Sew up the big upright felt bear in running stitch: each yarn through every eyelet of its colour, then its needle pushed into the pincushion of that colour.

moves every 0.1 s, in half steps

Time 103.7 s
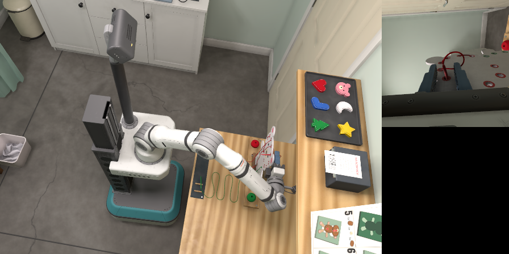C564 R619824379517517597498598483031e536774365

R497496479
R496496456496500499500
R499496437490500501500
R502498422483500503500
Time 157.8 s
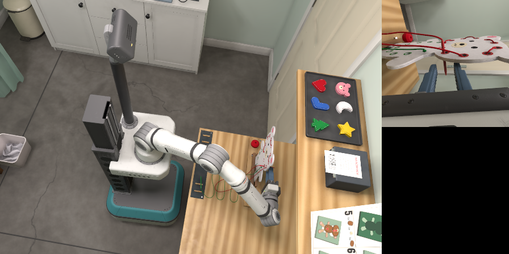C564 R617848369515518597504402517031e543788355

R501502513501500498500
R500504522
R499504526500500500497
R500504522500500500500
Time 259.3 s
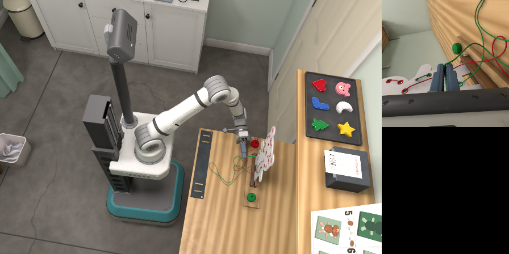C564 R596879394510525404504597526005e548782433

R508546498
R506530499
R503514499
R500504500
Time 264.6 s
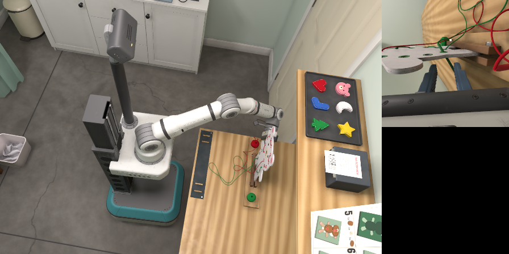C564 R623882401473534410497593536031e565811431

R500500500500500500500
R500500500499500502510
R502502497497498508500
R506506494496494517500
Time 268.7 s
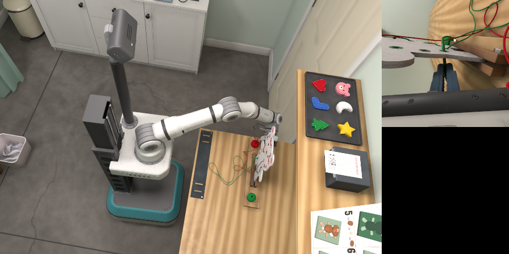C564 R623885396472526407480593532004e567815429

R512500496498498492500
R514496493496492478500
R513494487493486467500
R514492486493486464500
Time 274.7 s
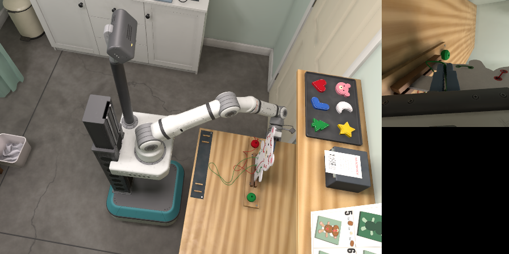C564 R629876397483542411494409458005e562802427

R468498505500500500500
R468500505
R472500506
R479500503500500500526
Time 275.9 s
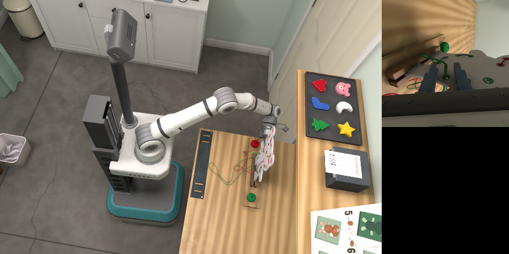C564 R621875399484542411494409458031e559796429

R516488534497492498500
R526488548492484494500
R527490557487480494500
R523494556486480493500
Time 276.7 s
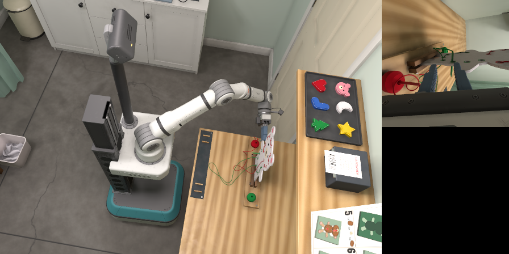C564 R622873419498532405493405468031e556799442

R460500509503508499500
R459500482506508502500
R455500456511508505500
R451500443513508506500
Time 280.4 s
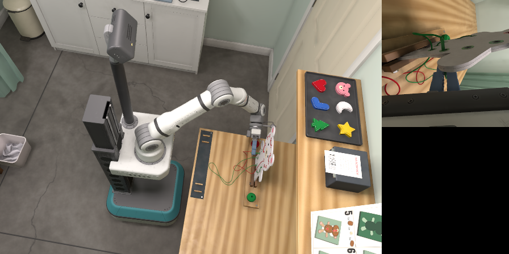C564 R607878400493543410480411459005e552785431

R448508506499500502500
R451502508495500504500
R462490511490502508500
R479470517481504514500
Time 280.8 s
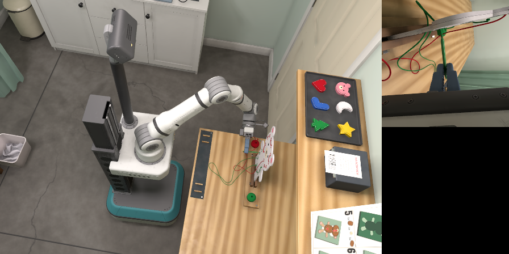C564 R598877402491537408484408464005e549783433

R493454522473504523500
R506452521473504523500
R512460515476502518500
R522476507486500510500
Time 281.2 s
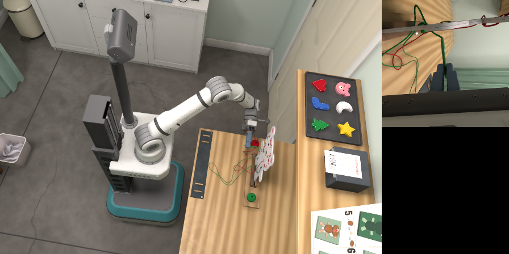C564 R599868406485519403497402481005e551787437

R532490499492500504500
R538498494
R538500494500500500500
R539500495
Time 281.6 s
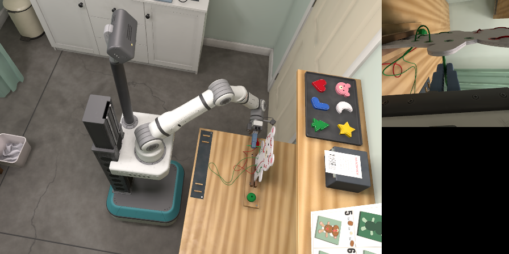C564 R607868405485518403498402483006e554792436

R537500496
R532500495
R527500496
R516498498
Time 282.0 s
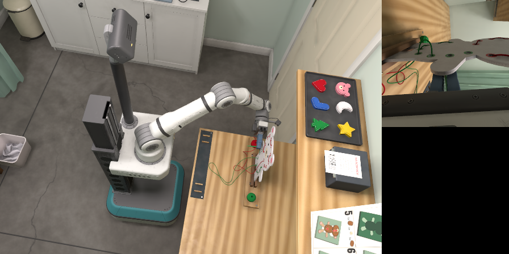C564 R613868404485518403498402482005e557796435

hold
hold
R492500502499498502490
R481498504500498507500
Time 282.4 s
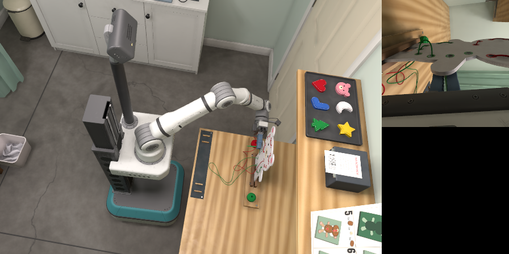C564 R612868404486517403499401483005e557796435

R466496508503494524500
R453494512507492543500
R448490513509488562500
R448490513509486573500
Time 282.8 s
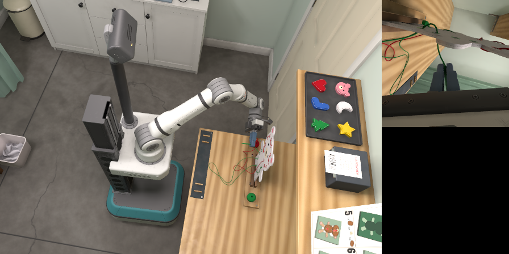C564 R603866407487517402534408479005e552790437

R451490513508484578500
R453490512508484578500
R458492513510484579500
R465492510508484578500
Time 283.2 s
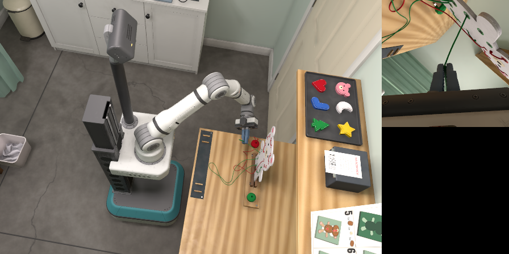C564 R594864409489517402580443481005e547784439

R470494509508484578500
R474494507508484578500
R481496504507484579500
R488498499507484579500
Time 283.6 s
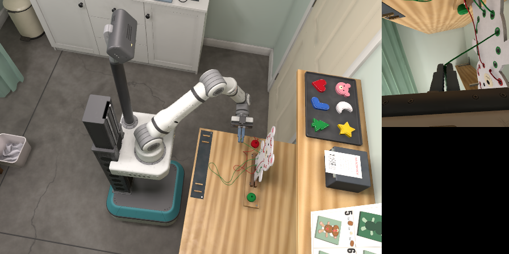C564 R589863410491516402600496491005e544781440

R496500495506484578500
R503500492506484578500
R507502490506484578500
R511504488506484578500
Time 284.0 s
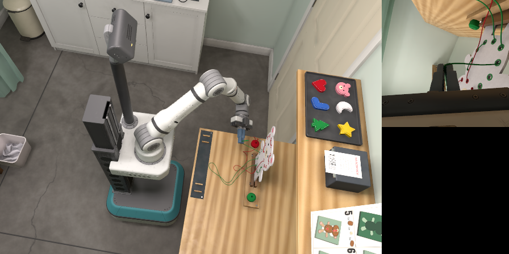C564 R590864409493516402586551503005e543780440

R513506484506484578500
R514506483506482578500
R515504481504482580500
R516504479503484579500
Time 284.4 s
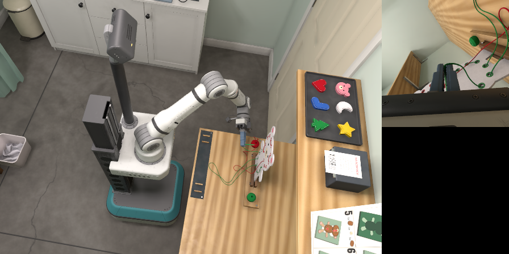C564 R592865405496516401544589513005e545781438

R518506481503484574500
R519506482504486565500
R521504487502490544500
R520502492502494523500
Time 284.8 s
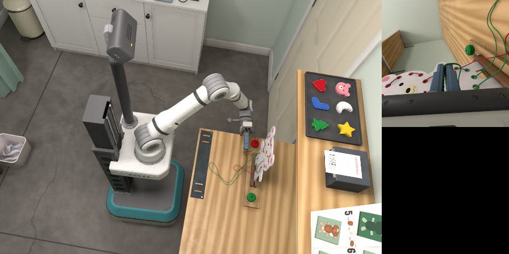C564 R597866402498517401504598517005e547782436

R512500496
hold
R500500500500500500500
hold
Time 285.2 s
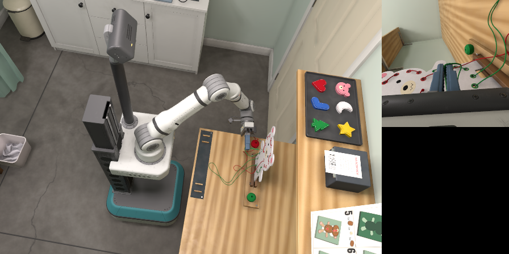C564 R598866401498517402502598517005e547782435

hold
R506500499
R514500497499502502500
R524500497
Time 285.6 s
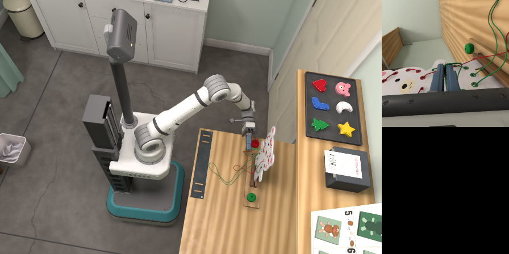C564 R600866401497517402502599517005e548783435

R529500496
R532498495
R532498495
R532500495
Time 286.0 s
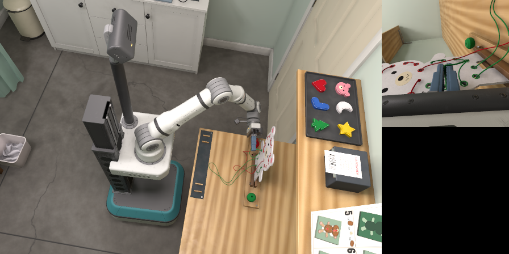C564 R607866400497517402502599517005e551786434

R531500494
R525500495
R519500496500500500526
R510498499
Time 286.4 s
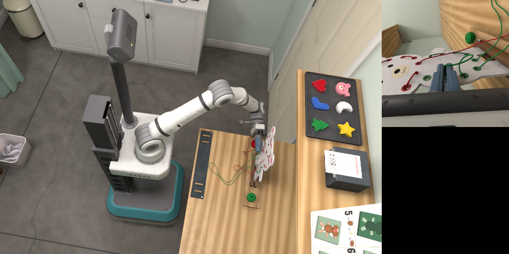C564 R611866399496517402501599517005e553789433

R504498501
hold
R500500500
hold
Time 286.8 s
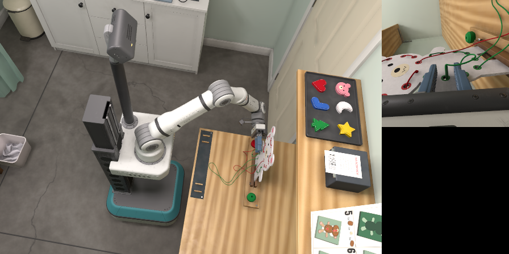C564 R612866399497517402501599517031e553789433

R499500502
R501498510
R500496522
R500496543506502502500
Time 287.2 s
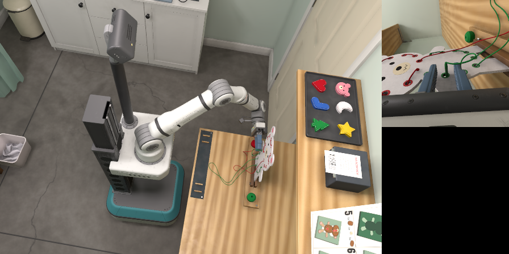C564 R612866402497517402501598517031e553790434

R501498563513506502500
R502502580523508506500
R502508588531510508500
R500508587532512509500
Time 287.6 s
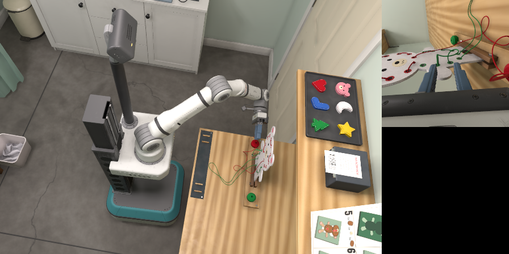C564 R612867419489534407499594534031e552791440

R502506580529512507500
R505504561521508504500
R509502537513504502500
R517500504504500498500
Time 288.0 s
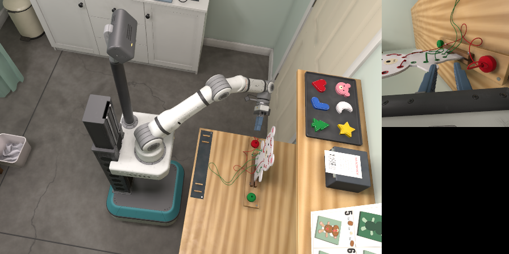C564 R614867430484546413498588547031e552794444

R527496477493494493500
R540494454484490487500
R547492440478488486500
R541492431474492488500
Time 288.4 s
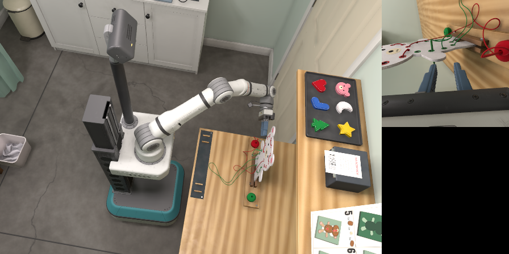C564 R622866420493536407503593536031e554796441

R526492428474500495500
R508494431474508502500
R494496436476514508500
R491500453483510508500
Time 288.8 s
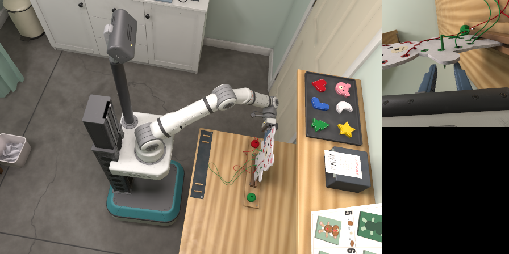C564 R623865406486519403503598519031e559801436

R494502469492506504500
R496500485497502501500
hold
hold
hold
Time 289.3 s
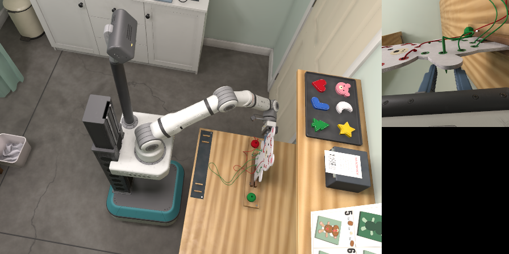C564 R623865404485517403502599517031e560802434

R499500494
R496502488
R493504481
R491504477500500500497
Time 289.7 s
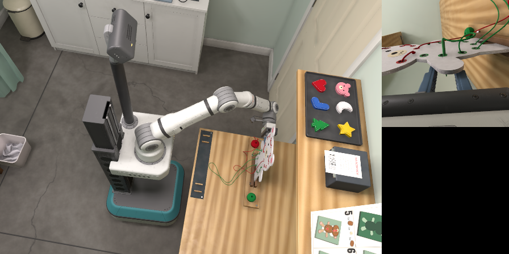C564 R622866401485517403502599517031e560801433

R493504478
R497502483
R498500492501498498497
hold
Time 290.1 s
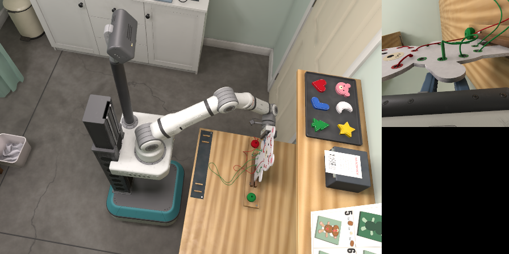C564 R621867398486517403502598517025e560799431

R498500499500500500497
hold
R500500500502500501497
hold
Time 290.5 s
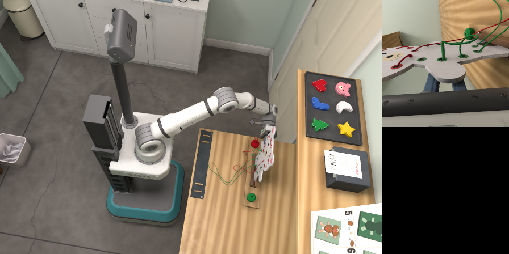C564 R621867398486518403502598518019e560799431

R499498502500500500497
hold
R500500500500500500497
hold
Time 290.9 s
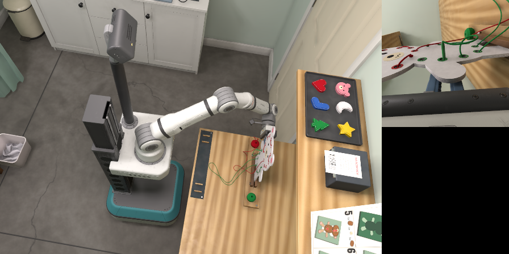C564 R621867398486518403502598518013e560799431

R500500500500500500497
hold
R500500500500500500497
hold
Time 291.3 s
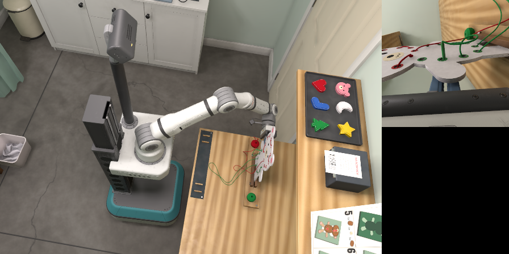C564 R621867398486518403502598518005e560799431

hold
R501500498
R508500498
R519500496
R533500493
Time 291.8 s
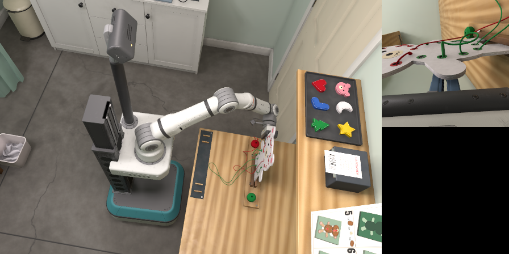C564 R623867398486518403502598518005e561801431

R544500491
R547498495
R539494502
R524486511
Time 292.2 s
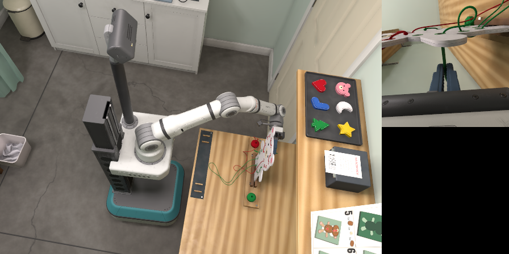C564 R632866397485518403502598518005e564808430

R507482519
R488486518
R474494514498500499500
R467498509
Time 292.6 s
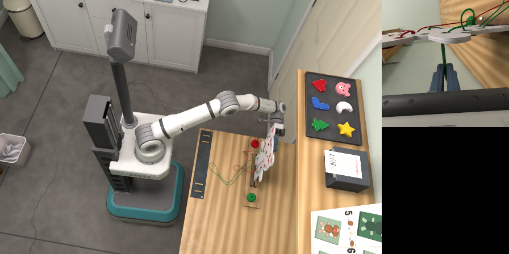C564 R631864400486517403502598517005e563806432

R467498507
R465498506
R463500504
R469500506
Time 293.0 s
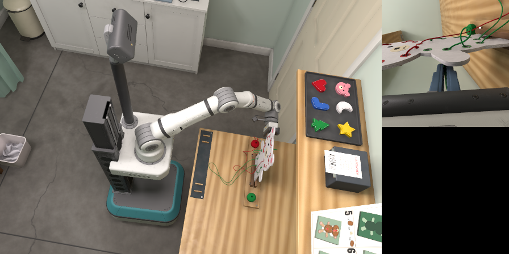C564 R624864401486517402502599517005e560800433

R478500504
R487498501
hold
hold
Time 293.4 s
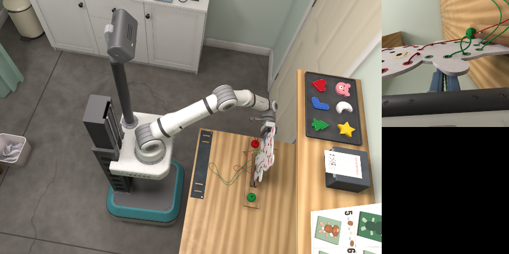C564 R621864402486517402502599517005e559798433

R506498499501502498500
R518496498500502493500
R535492497497506476500
R546488499493508457500
